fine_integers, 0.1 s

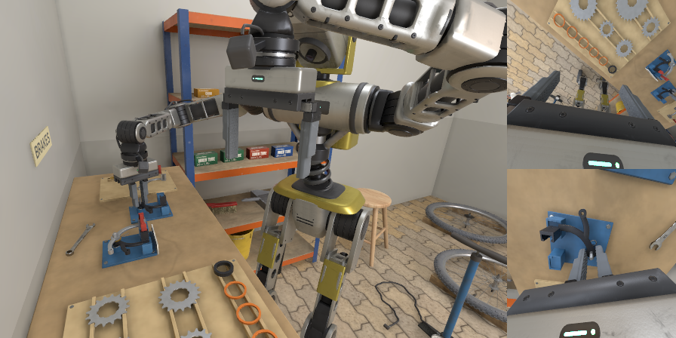R 382 -383 904, 0 0 -100, 100 -9 0, 17. L 476 111 1167, 0 0 -100, 0 -100 0, 110. Base. Camera 785 310 1283, -77 -54 -34, -59 81 4
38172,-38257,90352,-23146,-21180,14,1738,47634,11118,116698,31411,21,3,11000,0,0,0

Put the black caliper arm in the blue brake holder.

38175,-38261,90323,-23148,-21181,8,0,47636,11118,116697,31412,20,3,11000,-7,-3,1
